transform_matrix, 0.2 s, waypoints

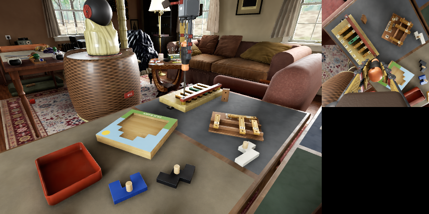R 488 63 244, 1 0 -100, 74 -68 1, 35. Camera 850 -544 348, -57 70 -43, 78 63 -1
matrix: 0.678 0.735 0.010 0.488 0.735 -0.678 0.002 0.063 0.008 0.006 -1.000 0.244; gripper: 0.035

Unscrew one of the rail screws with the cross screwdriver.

matrix: 0.960 0.281 0.011 0.488 0.281 -0.960 0.004 0.060 0.012 0.000 -1.000 0.244; gripper: 0.026
